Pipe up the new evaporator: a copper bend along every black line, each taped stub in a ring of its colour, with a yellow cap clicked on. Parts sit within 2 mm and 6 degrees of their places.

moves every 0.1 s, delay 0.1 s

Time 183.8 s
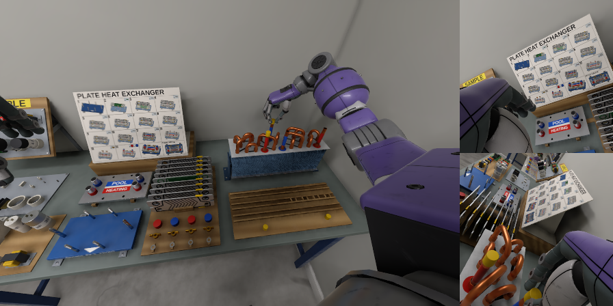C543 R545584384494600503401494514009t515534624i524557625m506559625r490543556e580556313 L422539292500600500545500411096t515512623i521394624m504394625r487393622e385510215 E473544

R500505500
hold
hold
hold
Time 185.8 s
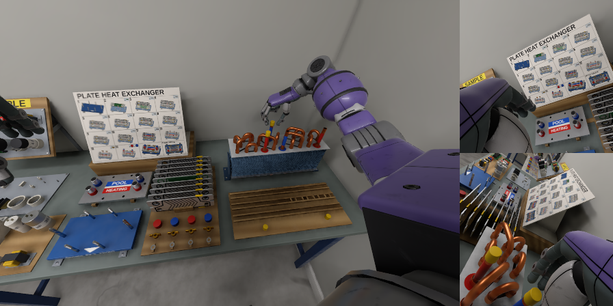C544 R545585383494600503401494514029t515525625i524569626m506569625r490540566e581557312 L422539292500600500545500411096t515512623i521394624m504394625r487393622e385510214 E473544

R501479479500506499500
R500485463500511499500
R498495452499515500500e541515459
R497502450499517500500e536516457
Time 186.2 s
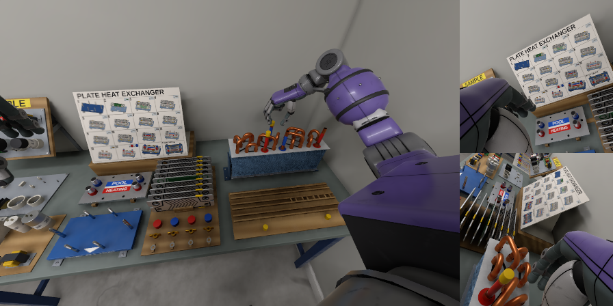C543 R545579369496600504404495529029t515525625i524569626m506569625r490540566e594561301 L422539292500600500545500411096t515512623i521394624m504394625r487393622e385510215 E473544

R495509450499518500500e530517455
R494518453499519500500e520522456
R494523458499519500500e510526458
R494530461498519500500e503529459
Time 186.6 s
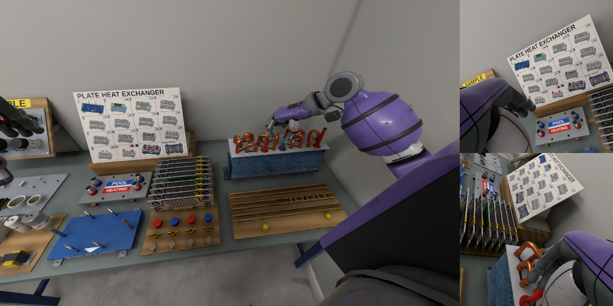C543 R543586349497600504416496554029t515525625i524569626m506569625r490540566e604570281 L422539292500600500545500411096t515512623i521394624m504394625r487393622e385510215 E473544

R494532465498519500500e498528460
R494534466498520499500e494528459
R493534468499519499500e492525460
R493535468499519499500e489524459
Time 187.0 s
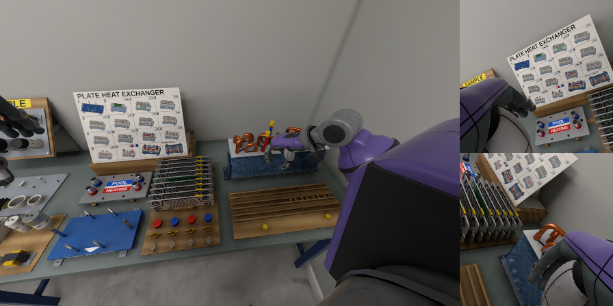C543 R540600334499600503435497576029t515525625i524569626m506569625r490540566e601582264 L422539292500600500545500411096t515512623i521394624m504394625r487393622e385510215 E473544

R493536468499519500500e485523456
R494535468499519500500e481521453
R493537466499519499500e476519449
R493539465499519499500
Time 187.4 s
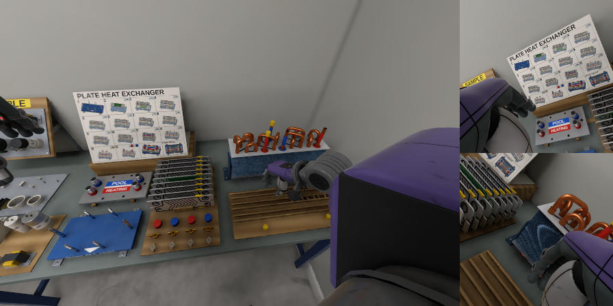C543 R537616320500600502460498592029t515525625i524569626m506569625r490540566e593591243 L422539292500600500545500411096t515512623i521394624m504394625r487393622e385510215 E473544

R493540466499519500500
R494541469499517500500
R495540474499514499500e475500458
R497533484500509499500e488497476
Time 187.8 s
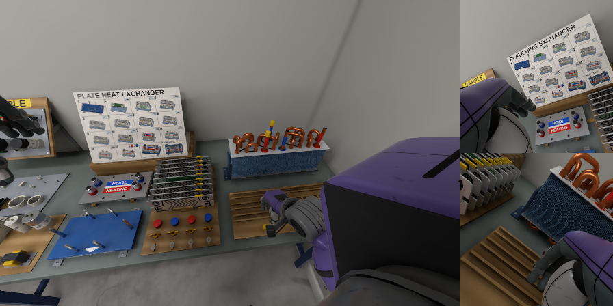C543 R535633306500600500484500599029t515525625i524569626m506569625r490540566e581594221 L422539292500600500545500411096t515512623i521394624m504394625r487393622e385510215 E473544

R499524494e494499489
R501512499
hold
R500499501500500500500
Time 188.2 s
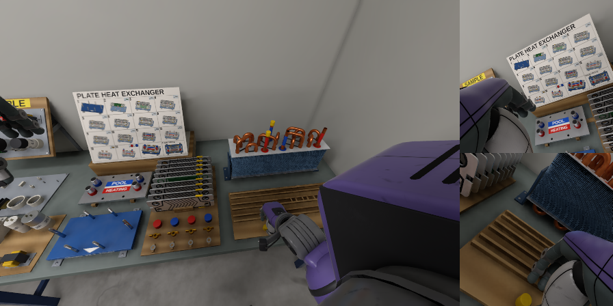C544 R534639304500600500488500599029t515525625i524569626m506569625r490540566e579593217 L422539292500600500545500411096t515512623i521394624m504394625r487393622e385510214 E473544

hold
R500503500t500505500i500496500m500496500
R500513500499500500500t500506500i500494500m500495500e505499504
R500519500t500506500i500494500m500495500e505499505
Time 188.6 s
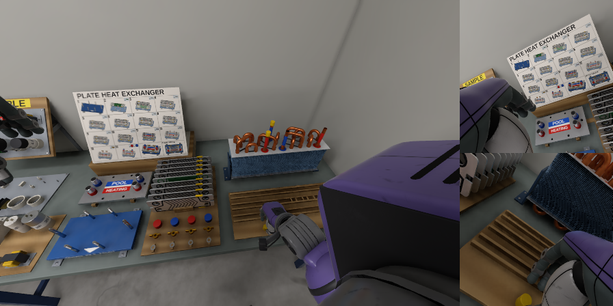C543 R534642304500600500488500599022t515528625i524566626m506566625r490540566e580593218 L422539292500600500545500411096t515512623i521394624m504394625r487393622e385510215 E473544

R500514500t500505500i500494500m500495500
R500506500t500505500i500494500m500495500
Rt500505500i500494500m500495500
Rt500505500i500494500m500495500
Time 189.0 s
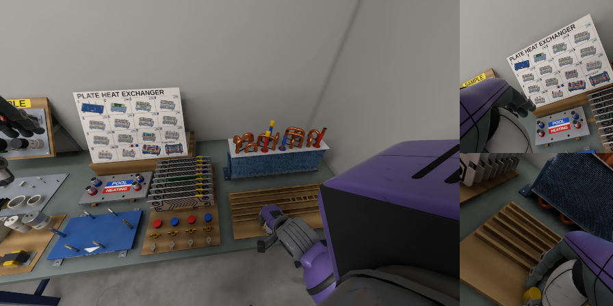C543 R534646305501600499488501599011t515533625i524559626m506560626r490540566e580594219 L422539292500600500545500411096t515512623i521394624m504394625r487393622e385510215 E473544

R500500500t500502499i499498499m500499499
Rt500508497i499496498m500497498r500501499
Rt501514495i498495497m500495497r500500497
Rt502516494i499493497m500494497
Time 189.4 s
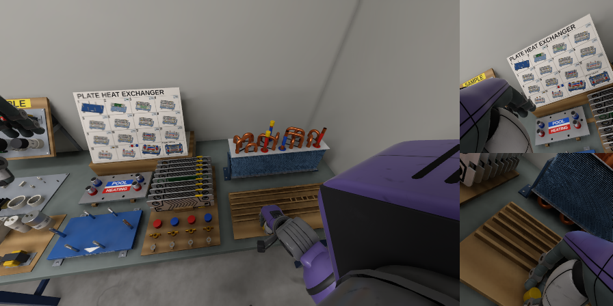C543 R534646305500600499488501599008t515535624i524558625m506559625r490540564e580594219 L422539292500600500545500411096t515512623i521394624m504394625r487393622e385510215 E473544

R500496501t502514495m500493497r500500497
R501486503r500500497
R503474509i498492498
R506466519r500500497
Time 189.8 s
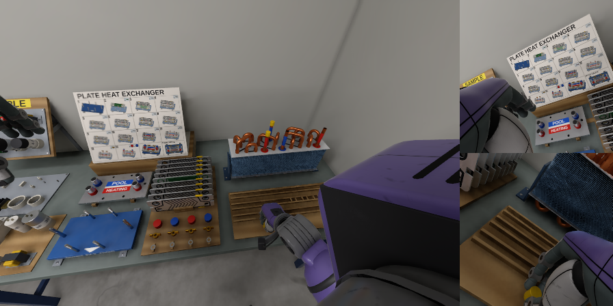C543 R535640306500600500488501599007t515536624i525558625m506559625r490540561e581594221 L422539292500600500545500411096t515512623i521394624m504394625r487393622e385510215 E473544

R509460528
R511460534500500501500t502513496r500501497
R512462536
R513464535501500500500
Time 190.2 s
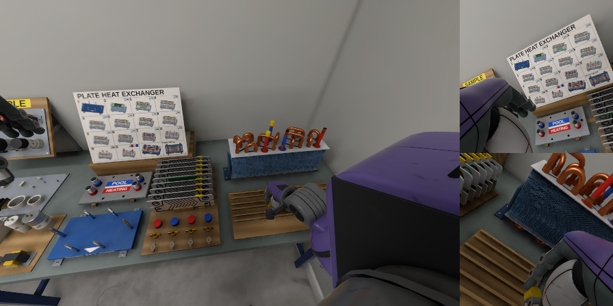C543 R539623320500600500488500599007t515536624i524557626m506559625r490541557e585596237 L422539292500600500545500411096t515512623i521394624m504394625r487393622e385510215 E473544

R513463536r500501499
R512465535
R513463537
R513463537501500500500r500501499
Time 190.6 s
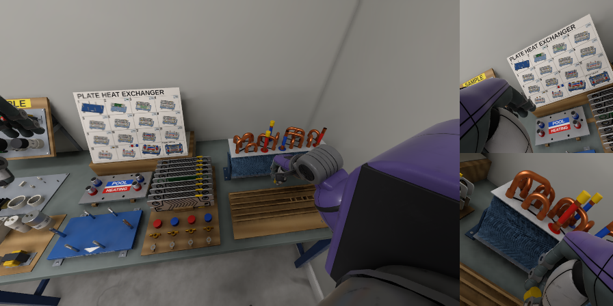C543 R545607335500600500488500599007t515535624i524557626m506559625r490542556e588595258 L422539292500600500545500411096t515512623i521394624m504394625r487393622e385510215 E473544

R512463536
R512464536501500500500
R513464536
R513463536501500500500
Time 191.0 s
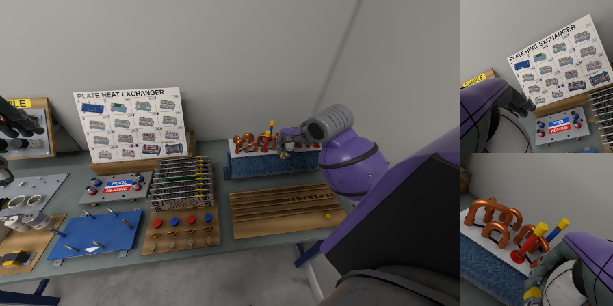C543 R550592351500600501488499599007t515535624i524557626m506559625r490543556e589588277 L422539292500600500545500411096t515512623i521394624m504394625r487393622e385510215 E473544

R512464537
R512469536501500500500
R511479532
R507496521
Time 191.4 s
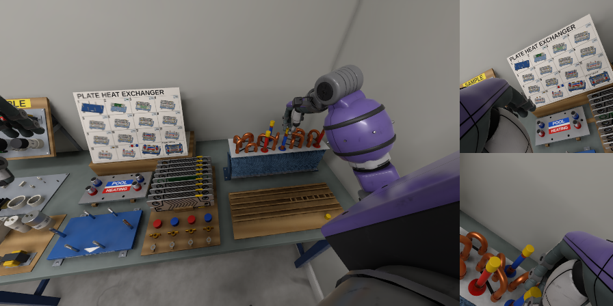C543 R556578367500600502488498599007t515535624i524557626m506559625r490543556e589577292 L422539292500600500545500411096t515512623i521394624m504394625r487393622e385510215 E473544

R503510509
R501509503501501500500
hold
hold
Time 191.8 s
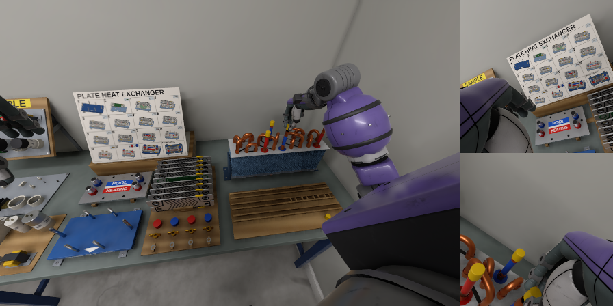C543 R556581369500600503488497599007t515535624i524557626m506559625r490543556e589578291 L422539292500600500545500411096t515512623i521394624m504394625r487393622e385510215 E473544

hold
R500500499500500501500
R500501499500499502500
R499503499500499503500
R499504499
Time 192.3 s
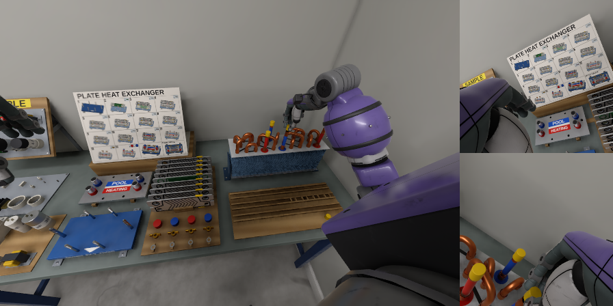C543 R556581369498600503488497599007t515535624i524557626m506559625r490543556e589579291 L422539292500600500545500411096t515512623i521394624m504394625r487393622e385510215 E473544

R500505499
R500505500
R500505500
R500505500
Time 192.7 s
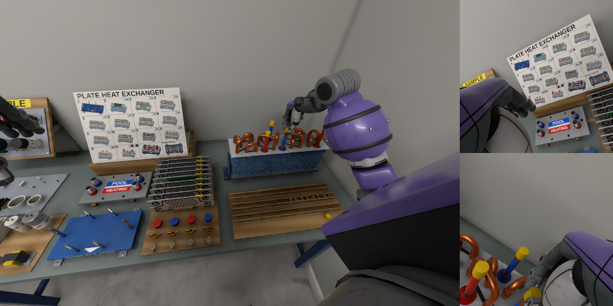C543 R556584369497600503488497599007t515535624i524557626m506559625r490543556e589580289 L422539292500600500545500411096t515512623i521394624m504394625r487393622e385510215 E473544

R500506500
R500506500
R500505500
hold
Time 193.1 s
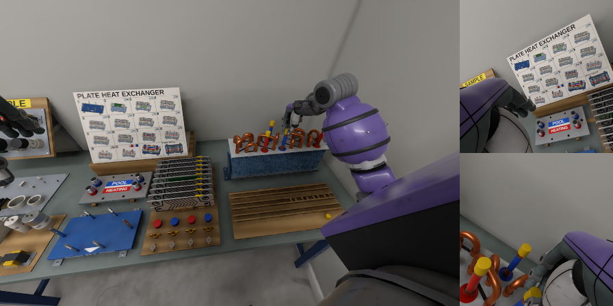C543 R556586369497600503488497599007t515535624i524557626m506559625r490543556e588581288 L422539292500600500545500411096t515512623i521394624m504394625r487393622e385510215 E473544

hold
Rt503512496i498493497m500495498
Rt501505499i499497499m500498499
Rt499500500i500501500m500501500
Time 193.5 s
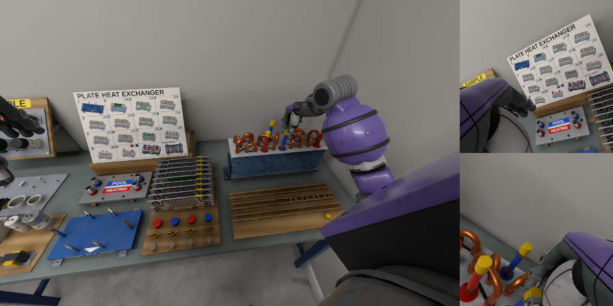C543 R556586369497600503488497599008t516535624i524557626m506559625r490543556e588581288 L422539292500600500545500411096t515512623i521394624m504394625r487393622e385510215 E473544

Rt500499500
Rt500499500i500502500m500502500
Rt500498500i500502500m500502500
Rt500496500i500504500m500504500
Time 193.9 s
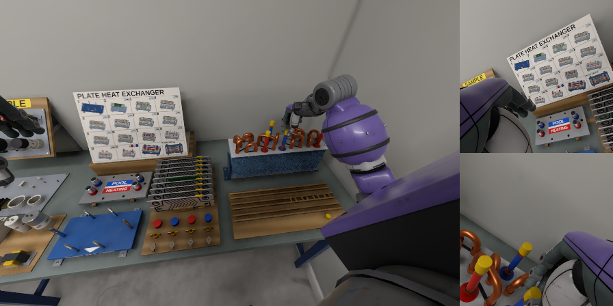C543 R556586369497600503488497599012t515533624i524560626m506561625r490543556e588581288 L422539292500600500545500411096t515512623i521394624m504394625r487393622e385510215 E473544

Rt500491500i500510500m500509500r500498504
Rt500493500i500508500m500507500r500497506
Rm500504500r500498508
hold
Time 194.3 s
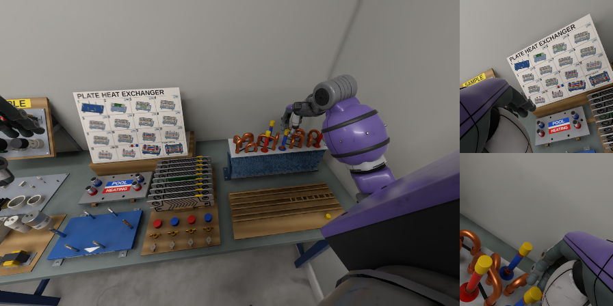C543 R556586369497600503488497599028t515526624i524568626m506569625r490540560e588581288 L422539292500600500545500411096t515512623i521394624m504394625r487393622e385510215 E473544

Rr500500504
hold
hold
hold
R502491498499501500500
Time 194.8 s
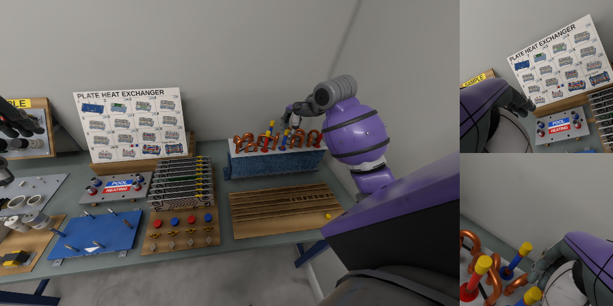C543 R556586369497600503488497599029t515525624i524569626m506569625r490540566e588581288 L422539292500600500545500411096t515512623i521394624m504394625r487393622e385510215 E473544

R504480494499502500500
R510482481500507500500
R519493466500514500500
R523508461499518500500
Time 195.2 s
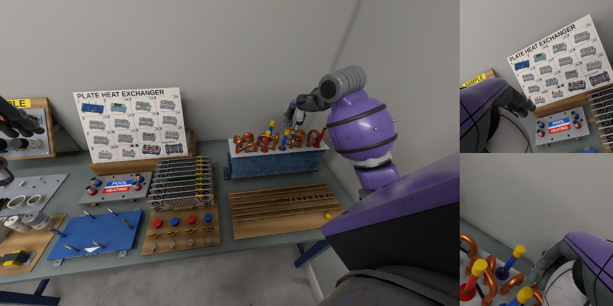C544 R559580363497600503495497600029t515525624i524569626m506569625r490540566e591581285 L422539292500600500545500411096t515512623i521394624m504394625r487393622e385510214 E473544

R523520465499520499500
R521527471499520499500
R520530473499519499500
R518530475499519499500
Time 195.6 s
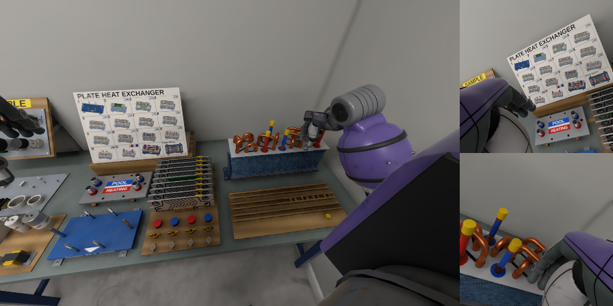C543 R569589348498600503524498597029t515525624i524569626m506569625r490540566e591589270 L422539292500600500545500411096t515512623i521394624m504394625r487393622e385510215 E473544

R518530476499519499500
R518530477498519500500
R517529478498519500500
R517528478499519499500
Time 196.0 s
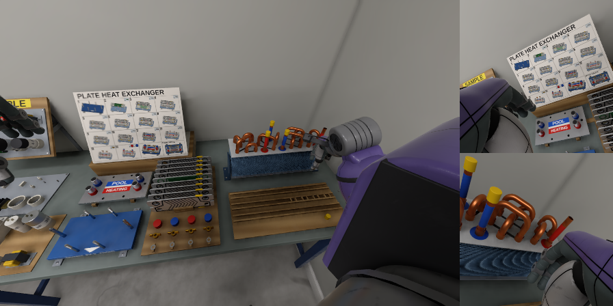C543 R577602338498600502550499586029t515525624i524569626m506569625r490540566e587595256 L422539292500600500545500411096t515512623i521394624m504394625r487393622e385510215 E473544

R518529478499519499500
R518530477499519499500
R518530476499519499500
R519532476499519500500
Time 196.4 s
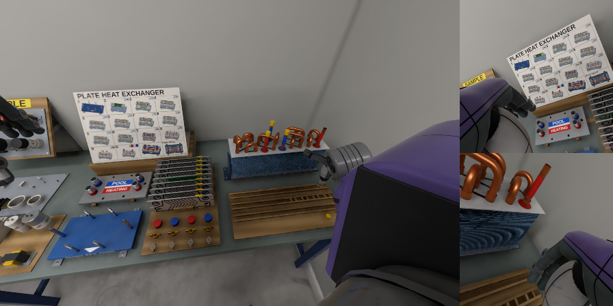C543 R585614328500600501573500568029t515525624i524569626m506569625r490540566e581599243 L422539292500600500545500411096t515512623i521394624m504394625r487393622e385510215 E473544

R519533475499519500500e487503473
R518535476499518500500e488502476
R517538478499517500500e496498479
R513535484499512499500e502496485
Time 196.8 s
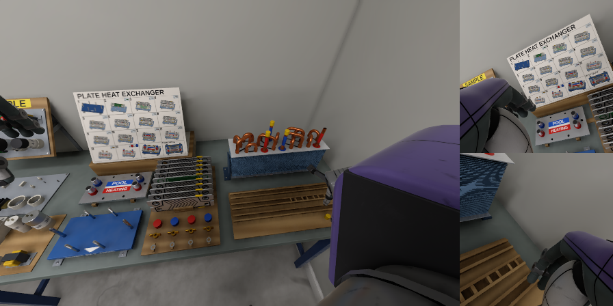C543 R593630318499600500589501545029t515525624i524569626m506569625r490540566e577600232 L422539292500600500545500411096t515512623i521394624m504394625r487393622e385511215 E473544

R506526493500506499500e505496492
R502516498e505497497
R500506500
hold
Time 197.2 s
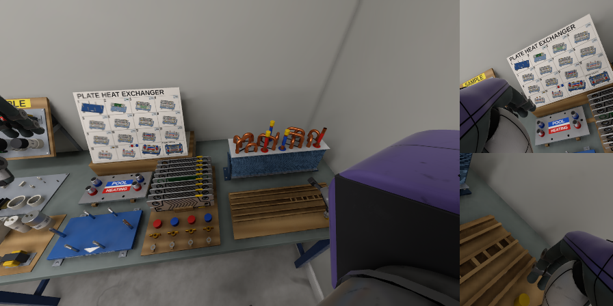C543 R595639314500600499593500538029t515525624i524569626m506569625r490540566e579598230 L422539292500600500545500411096t515512623i521394624m504394625r487393622e385510215 E473544

hold
R500511500t500501500i499497500m500499500
R500521501499500500500t500505500i499493500m500495500
R500516501
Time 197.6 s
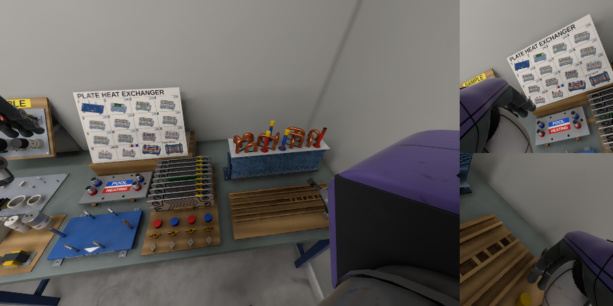C543 R595643314500600499593500538027t515525624i524567626m506568625r490540566e578599230 L422539292500600500545500411096t515512623i521394624m504394625r487393622e385510215 E473544

R500507501t500505500i500493499m500495500
Rt500504500i500493499m500495500
Rt500504500i500494500m500495500
Rt500504500i500496500m500495500
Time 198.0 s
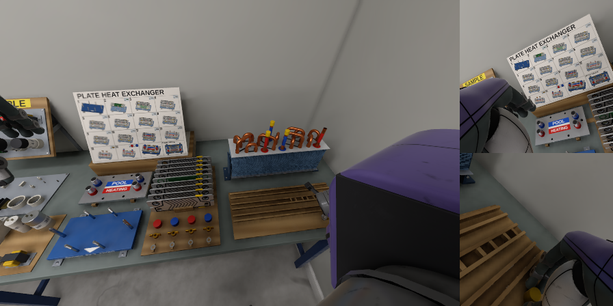C543 R595646315500600498593501538013t515531624i524558625m506562625r490540566e577599230 L422539292500600500545500411096t515512623i521394624m504394625r487393622e385510215 E473544

Rt500500499i500501500m500495500
Rt500501500i500499500m500499500
Rt501507498i499496499m500498499
R500498500t501511497i499494498m500498498r500500497
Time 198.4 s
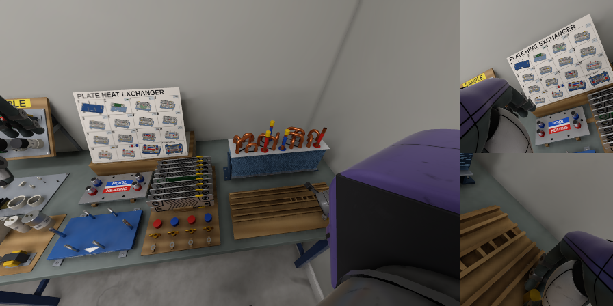C543 R595646315500600499593500538012t515531625i524557626m506559626r490540566e577599230 L422539292500600500545500411096t515512623i521394624m504394625r487393622e385510215 E473544

R500487500t501509498i499496499
R500474502t501509497i499495498m500496498r500500497
R500463509t501510497r500500497e510498515
R500455518i499494498e513499527
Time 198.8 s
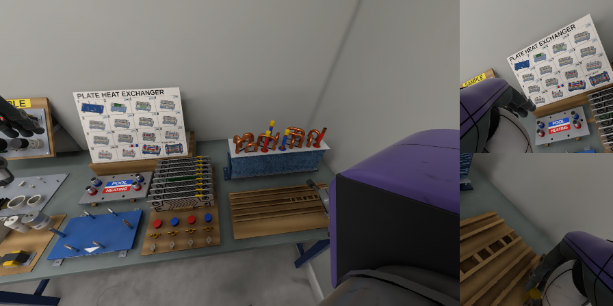C543 R595638315500600499593501538009t515534624i523556626m507559625r490540562e579599233 L422539292500600500545500411096t515512623i521394624m504394625r487393622e385510215 E473544

R499454528500500499500t501511497i499494498m499495498r500500497e512500540
R498459534t501512497i499493498m499494498r500501497e510499547
R498462537500500500500t502513496m499494497e508496551
R499463539501500500500r500501498e507492553
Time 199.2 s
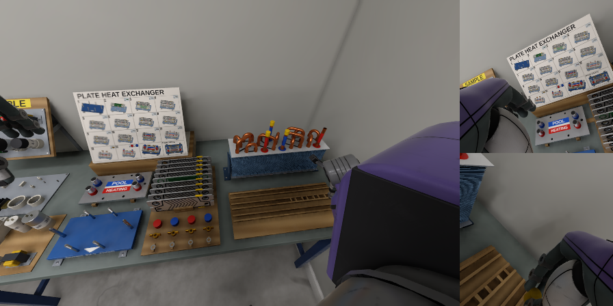C543 R595619328501600499593499538008t515534624i524556626m506558625r490541558e584598252 L422539292500600500545500411096t515512623i521394624m504394625r487393622e385510215 E473544

R499464540i498493497m500494497r500501498
R498464540501500499500t502513496i498492497e492491553
R498465539r500501499e466499554
R497468537r500502499e457499552
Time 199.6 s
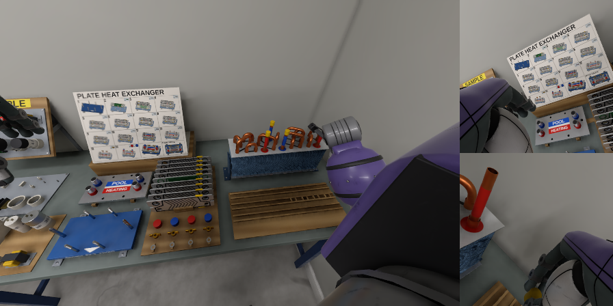C543 R594603345502600500593498537008t515534624i524556625m506558625r490542556e579595276 L422539292500600500545500411096t515512623i521394624m504394625r487393622e385510215 E473544

R497467537e466489550
R498466538e472481547
R499466538501500499500e471476545
R498468537e469474541
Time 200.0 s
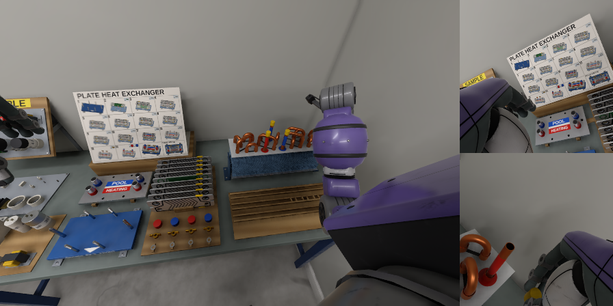C543 R594588362502600500593498537008t515534624i524556625m506558625r490544555e565587297 L422539292500600500545500411096t515512623i521394624m504394625r487393622e385510215 E473544

R498479529501499499500e474479529
R498491520e480487517 L500500500
R499498510e488495507
R500500504
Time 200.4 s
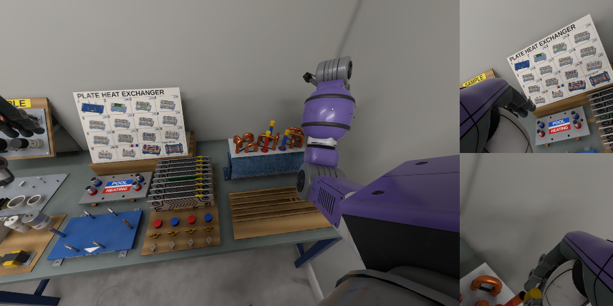C543 R593581373502600500592498538008t515534624i524556625m506558625r490544555e556580307 L422539292500600500545500411096t515512623i521394624m504394625r487393622e385510215 E473544

hold
hold
hold
R500501499502500501500
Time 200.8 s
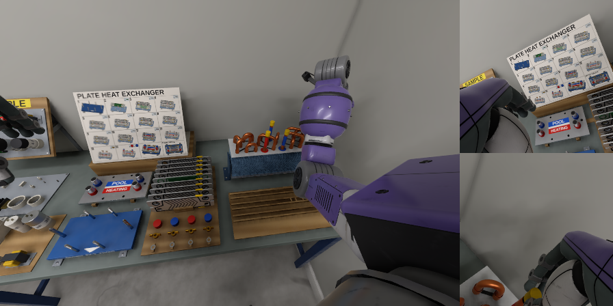C543 R593581374503600501592497538008t515534624i524556625m506558625r490544555e556580307 L422539292500600500545500411096t515512623i521394624m504394625r487393622e385510215 E473544

R501503499504501501500e493504498
R501504500503501501500
R500505500e491502500
R500505500e493502499
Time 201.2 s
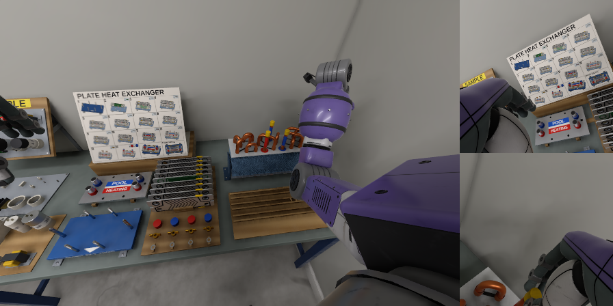C543 R593582374501600505593497537008t515534624i524556625m506558625r490544555e553581306 L422539292500600500545500411096t515512623i521394624m504394625r487393622e385510215 E473544

R499505500
R500505500
R500506500
R500506500
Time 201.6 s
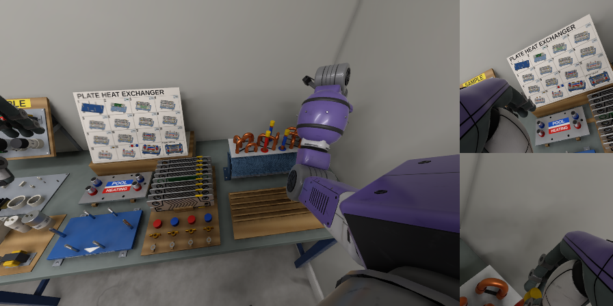C543 R593584374501600505593497537008t515534624i524556625m506558625r490544555e552583305 L422539292500600500545500411096t515512623i521394624m504394625r487393622e385510215 E473544

R500505500
R500503500
hold
hold
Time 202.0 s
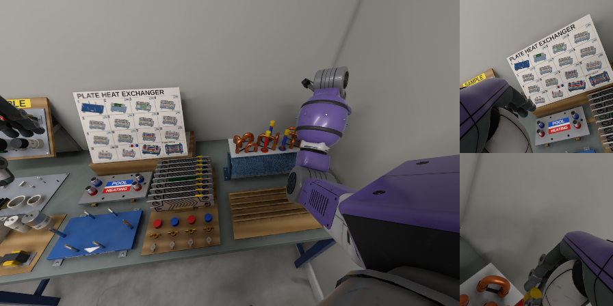C543 R593586374501600505593497537008t515534624i524556625m506558625r490544555e552583304 L422539292500600500545500411096t515512623i521394624m504394625r487393622e385510215 E473544

Rt501511496i498493497m500496498
Rt501505499i499497499m500498499
Rt500499500i500501500m500501500
Ri500501500
Rt500499500i500502500m500502500
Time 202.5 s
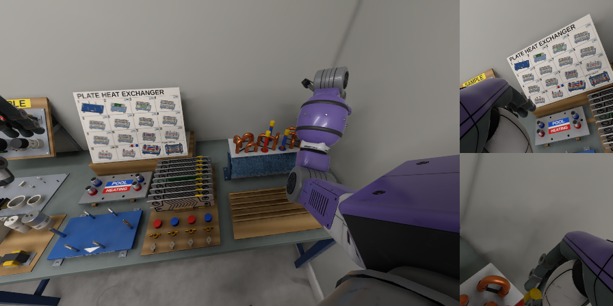C543 R593586374501600505593497537011t514532624i524558626m506560625r490544555e552583304 L422539292500600500545500411096t515512623i521394624m504394625r487393622e385510215 E473544

Rt500498500i500502500m500502500
Rt500496500i500505500m500505500
Rt501492500i500511500m500509500r500498505
Rt501494500i500509500m500507500r500497506
Rr500498507
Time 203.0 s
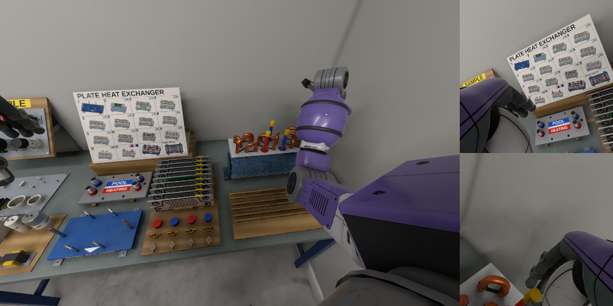C543 R593586374501600505593497537025t515527624i524566626m506567625r490542558e552583304 L422539292500600500545500411096t515512623i521394624m504394625r487393622e385510215 E473544

Rr500499505
Rr500499504
hold
Rr500500502
